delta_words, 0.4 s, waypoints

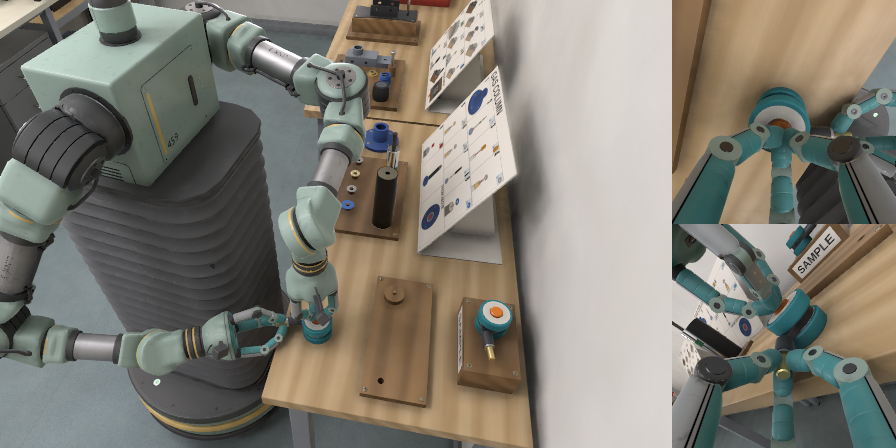R -103 815 501, 97 0 26, 5 98 -20, 4, tips 0 -11 145, 9 5 144, -9 4 145. L -34 773 499, 2 100 -1, -72 1 -69, 0, tips 0 5 145, 6 -3 145, -3 -4 145. Base. Camera 836, 1 72 69, 100 -1 0

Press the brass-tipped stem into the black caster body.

R near 1 tipaway 0 open 8t500519489i478487484m523487482 L left 5 down 15 away 2 tipaway 1 tipleft 1 open 47t500472478i464521465m535522464 B500500500
